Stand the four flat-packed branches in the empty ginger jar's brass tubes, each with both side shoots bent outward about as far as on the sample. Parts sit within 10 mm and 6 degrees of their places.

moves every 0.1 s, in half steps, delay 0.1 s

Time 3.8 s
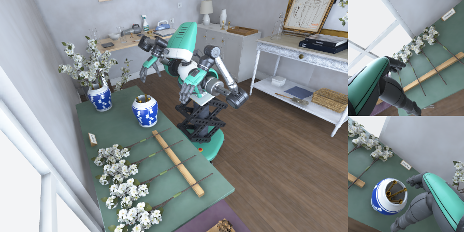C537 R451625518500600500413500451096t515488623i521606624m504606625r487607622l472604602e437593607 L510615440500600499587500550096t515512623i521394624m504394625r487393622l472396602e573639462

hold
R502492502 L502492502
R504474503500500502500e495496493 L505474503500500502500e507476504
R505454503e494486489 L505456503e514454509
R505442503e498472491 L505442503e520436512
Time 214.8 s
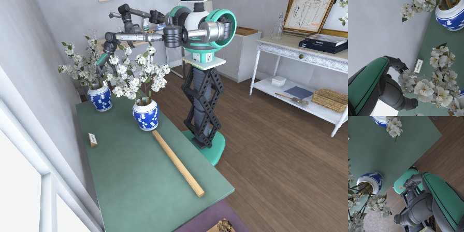C537 R420582579546555430465584542068t515505625i524588626m506589625r490540566l479539559e455559668 L392606497515596476599484497068t515495624i524412625m506411625r490460566l478461560e492558492

hold
Li500505500m500499500
Lt502495500i500505500m500499500
Li500505500
Lt502495500i499500500
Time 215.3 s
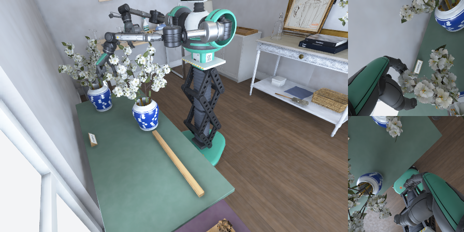C537 R420582579546555430465584542068t515505625i524588626m506589625r490540566l479539559e455559668 L391607498515596476599484496063t513493624i524418625m507412625r490460566l478461560e491558493

Lt502495500i500499500
Lt502495500
Lt502495500
Lt502495500
Lt502495500
Lt502495500m499500500
Lt502495500
L500498502t502495500
L501492504t502499500
L505488507t503495500i499502500m500503500r500499499l501500499
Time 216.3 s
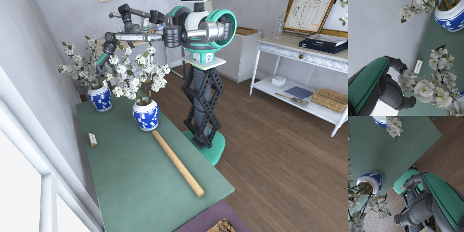C537 R420582579546555430465584542068t515505625i524588626m506589625r490540566l479539559e455559668 L391606498515596476599484496061t513489624i524416625m506411625r490460566l478461560e491558493

L507484507t503494500i499503500r500500497l501500497
L507484507
L503488505t503494500i500503500m500503500r500500497
L502494502i500504500m500504500r500500497l500500498
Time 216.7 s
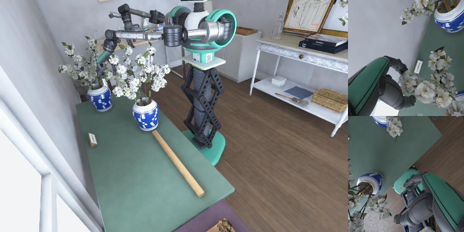C537 R420582579546555430465584542068t515505625i524588626m506589625r490540566l479539559e455559668 L392604499514596476599484496057t513487624i523417626m507412626r490460563l479461557e491557492

Lt502495500l500500498
Lr500499498l500499498
R498502498498500502500t500502500i500498500m500497500
R494522489492498509500t500507500i500493500m500492500 Lt502499501i500501500m499501500r500499500l501500500
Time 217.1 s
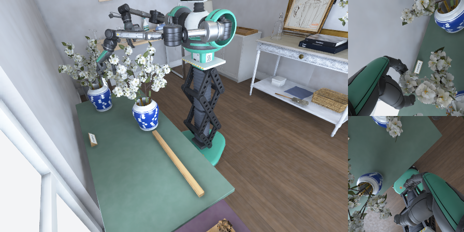C537 R420582579546555430465584542068t515505625i524588626m506588625r490540566l479539559e455559668 L392603499515596476599484496055t513485624i524418626m507414626r490460560l479460555e491557492

R488544479486498518500t500511500i500489500m500489500 Lt502506501i500495500m500498500r500500503l501501502
R485562472479496524500t501500500i499500500m500499500 Lt502511500i500492500m500496500r500501504l500502503
R483570466474496527500t501508499i499496499m500496499r500500499l500501499 Lt503511500i500492500r500500504l500501503
R481576461471494533500t500500499i500497500m500498500r500500501l500500501 Lt503510499
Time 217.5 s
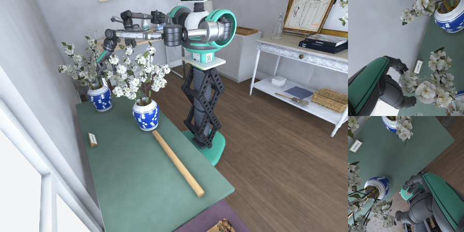C537 R417592574541552425454583532055t515511625i524581626m506581625r490540566l479539559e458560671 L392603499515596476599484496065t513492625i524413626m507411626r491460563l479461557e491557492

R480578459468494536500t500504500i500495500m500495500r500500501l500500501 L500494500r499500502l500500501
R482576459468496538500t500505500m500498500r500500501l501500500 L499470506t500501500l500500501
R486572460468496538500t501518498i499492499m500492499r500500497l501501498 L495442513
R491566463466496538500t500501500i500499500m500499500r500500499l501500500 L494420521r500500501l500499501
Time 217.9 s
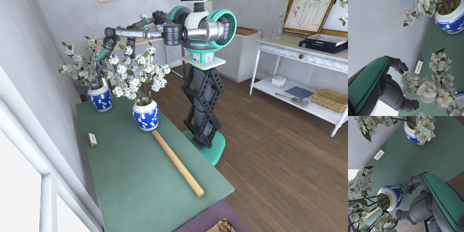C537 R413607565533543416434574512045t515517624i523577626m506577625r490540566l479539560e462561674 L392600500514596476599484497074t516498624i524410626m507410626r490460565l479462559e491556493

R493562466466494538500i500501500m500501501 L497408524t500499500
R498558469466494538500r500500501 L508398520507500497500
R502556472468496538500 L524394513515502495500
R509552475466494536500t500499500 L547392501526502493500e522446474
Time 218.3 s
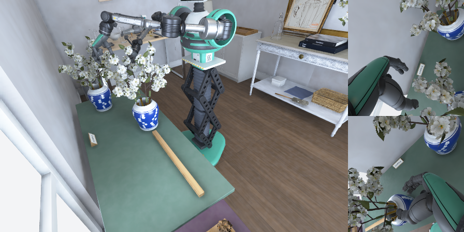C537 R412619558527530409417555493045t515517624i523576625m506577626r490540566l479539560e461564673 L392581505515597480599483496073t515497624i524410626m507410626r490460566l478461560e490548500

R515546479466494536500 L567394491537502491500e535446438
R515544485468496536500 L583398482545500491500e544458417
R517546489468496536500 L588402479549500492500e548472414
R522542492471496533500 L589404473551498492500e552490417
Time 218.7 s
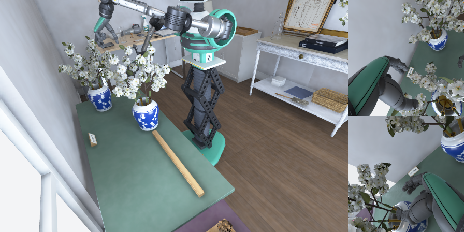C537 R415628554525515404406528480045t515517624i523577625m506577626r490540566l479539560e457569669 L406560504520598505598481490072t515497624i524410626m507410626r490460566l478461560e496538490

R523534497474496529500e474536466 L589408465552498494500e554506417
R523530499476496526500 L590424451553496499500
R521524498479496522500 L587440434552492505500
R516516499487498512500 L583470413549488508500
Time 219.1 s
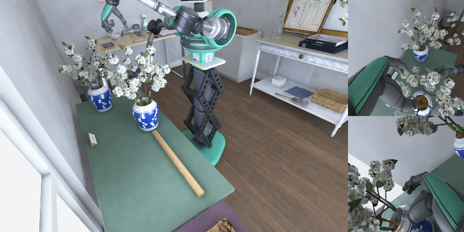C537 R419635553527503404404505473045t515517624i523577625m506577626r490540566l479539560e452577663 L424542498520590539598485485073t515497624i524410626m507410626r490460566l478461560e508538472

L581502396545486511500
L573536393536486512500
R500500500500500500500 L562560396526486512500e601574437
L550578404516488510500e595566456
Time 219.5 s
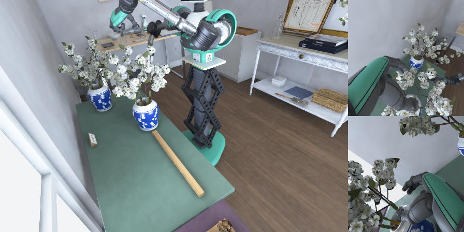C537 R421636553527500404404500473045t515517624i523577625m506577626r490540566l479539560e451580661 L439543479507577563600497492073t515497624i524410626m507410626r490460566l478461560e526552454

L543588409511488508500e586558469
L540596414506490509500e578556479
L537602418504492509500e574548487
L536606424501492506500
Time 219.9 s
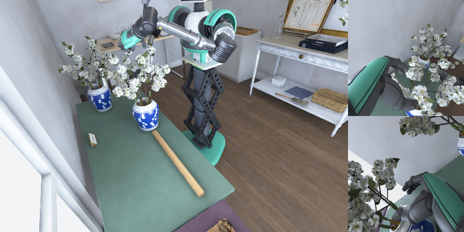C537 R421636553527500404404500473045t515517624i523577625m506577626r490540566l479539560e451580661 L448561461496573569600505500073t515497624i524410626m507410626r490460566l478461560e544565447

R500500500 L533612427499492506500
L532612435499494506500
L529612439503496507500
L521610445519496508500
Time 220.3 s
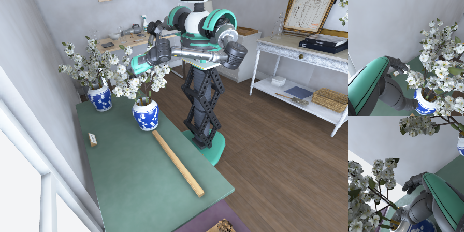C537 R421636553527500404404500473045t515517624i523577625m506577626r490540566l479539560e451580661 L455584447490572568599509505073t515497624i524410626m507410626r490460566l478461560e556573446

L514608454535494509500e502546511
L506612471549494510500
L497614487552492513500
L488616510554494513500
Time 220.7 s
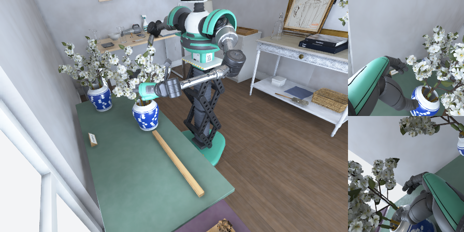C537 R421636553527500404404500473045t515517624i523577625m506577626r490540566l479539560e451580661 L457606439483551584598514512073t515497624i524410626m507410626r490460566l478461560e557583448

L480612527552494513500e442596553
L477604540549494512500e438596565
L475594550545494509500e437578567
L477574550535496507500e443552558
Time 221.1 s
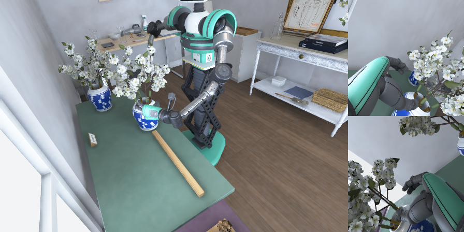C537 R421636553527500404404500473045t515517624i523577625m506577626r490540566l479539560e451580661 L453627445475517595596518522073t515497624i524410626m507410626r490460566l478461560e547601458

L479556545525498505500e451532547
L488532528514498503500e470516527
Le488506510
hold
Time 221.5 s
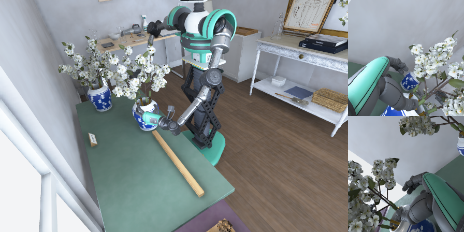C537 R421636553527500404404500473045t515517624i523577625m506577626r490540566l479539560e451580661 L449636453473500596595517527073t515497624i524410626m507410626r490460566l478461560e537609467

L500498500500500500500
hold
R500504500e504510503 L500504500e498508502
R500516500e509526506 L500516498e495524505
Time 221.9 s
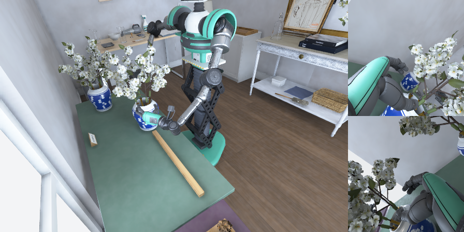C537 R421636553527500404404500473045t515517624i523577625m506577626r490540566l479539560e450580661 L449636453473500596595517527073t515497624i524410626m507410626r490460566l478461560e537609468

R500532500e511542508 L500532500e494542509
R500544500e509552508 L498544500e492552509
R500552500e507558506 L498552498e488552508
R500550500e507558506 L498552498e491554506
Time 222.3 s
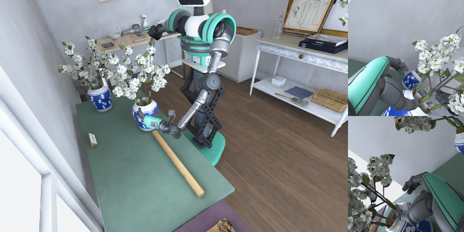C537 R421644553527500404404500473045t515517624i523577625m506577626r490540566l479539560e452587661 L449644453473500596595517527073t515497624i524410626m507410626r490460566l478461560e535616469

R500548500e505554505 L500548498e497556505
R500544500e503548505 L500544500e501556504
R500542500e503548505 L500544500e503556505
R500542500e503546505 L500544500e503558505
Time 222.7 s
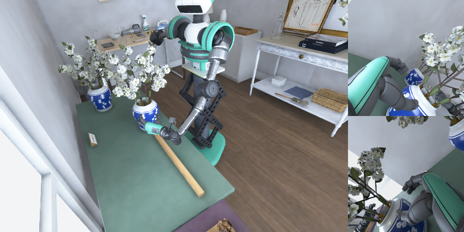C537 R421654553527500404404500473045t515517624i523577625m506577626r490540566l479539560e453599662 L449654453473500596595517526073t515497624i524410626m507410626r490460566l478461560e534627471

R500544500e501546504 L500544500e503560507
R500542500e501546504 L500542500e505560507
R500542500e501546504 L500542500e505560507
R500544500e502546502 L500542500e503560507
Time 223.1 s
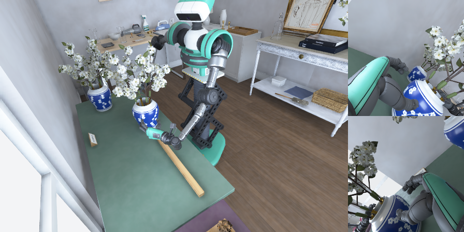C537 R421663553527500404404500473045t515517624i523577625m506577626r490540566l479539560e453609663 L449663453473500596595517526073t515497624i524410626m507410626r490460566l478461560e535639472

R500542500e500546502 L502544500e501560506
R500542500e501544504 L500542498e501558506
R500540500e501544504 L500540498e500560508
R500538500e501542504 L500536500e502562511
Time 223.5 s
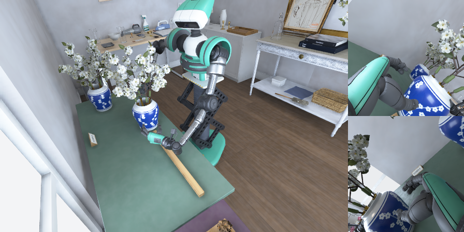C537 R421672553527500404404500473045t515517624i523577625m506577626r490540566l479539560e453618663 L449672453473500596595517527073t515497624i524410626m507410626r490460566l478461560e535651473

R500528500e501536506 L500528502e505564513
R500516500e503524507 L500514500e502544511
R500504500 Le498518508
L502496500
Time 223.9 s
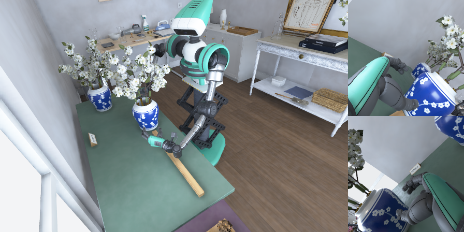C537 R421677553527500404404500473045t515517624i523577625m506577626r490540566l479539560e454626664 L449677453473500596595517527073t515497624i524410626m507410626r490460566l478461560e535663475

R502500500
R502502500
hold
R501502494 L497502505t500495500i500504500m500505500
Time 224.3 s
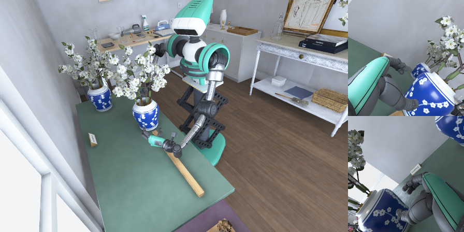C537 R421676553527500404404500473045t515517624i523577625m506577626r490540566l479539560e454625665 L449677453473500596595517526073t515497624i524410626m507410626r490460566l478461560e535663476

R506502481 L494502519t500489500i500509500m500510500
R509502465 L491502535t500488500i500510500m500512500
R513502456 L489502545t500490500i500510500m500505500
R514502450 L488502551t500497500i500504500m500505500
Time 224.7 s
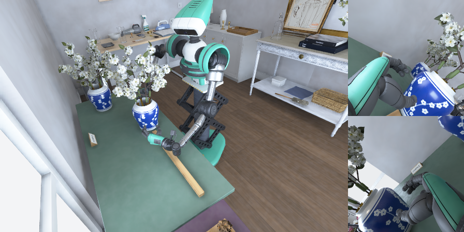C537 R422677548527500404404500473045t515517624i523577625m506577626r490540566l479539560e454628663 L448677457473500596595517526053t515487624i524418626m507420626r490460566l478461560e536665478

R516502444 L484500556t500498500i500504500
R516502444 L484500556t500496500i500503500m500505499r500500499
R515500446 L485500552t499500500i500501500m500501500r500500499e518514524
R514502452 L488502547t499500500r500499500e520510514
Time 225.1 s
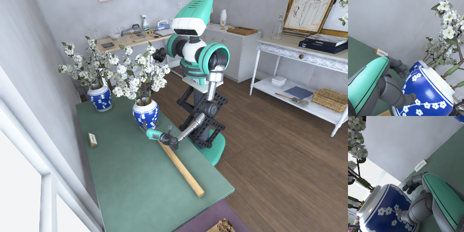C537 R425677537528500404404500472045t515517624i523577625m506577626r490540566l479539560e453636659 L444677469473500596595517526044t515483624i524424626m507424625r490460566l478461560e538669485

R510502459 L490502541r500500501e516508513
R508502471 L492502531502498502500
R503500486
L499500504500500500500
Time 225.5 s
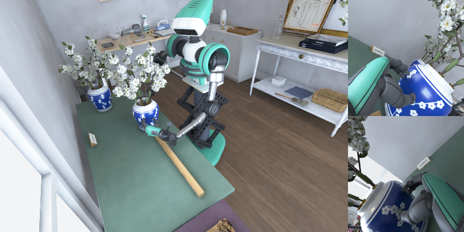C537 R427677529528500404404500472045t515517624i523577625m506577626r490540566l479539560e454642655 L442677476473500596595518527046t515484624i524423626m507423626r490460567l478461560e541671489

hold
Lr500500499
R500502498
R501502496 L500500502
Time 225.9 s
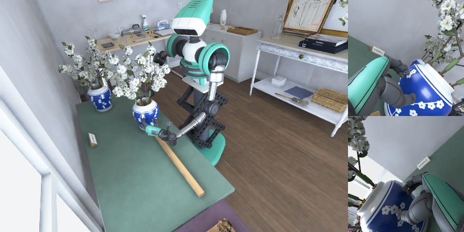C537 R427677529527500404404500473045t515517624i523577625m506577626r490540566l479539560e454642654 L442677476473500596595517527046t515484624i524423626m507423626r490460566l478461560e541671489

R501500494 L499500506
R501498494 L498500508
R501500494 L499500506
R503500495 L499500506
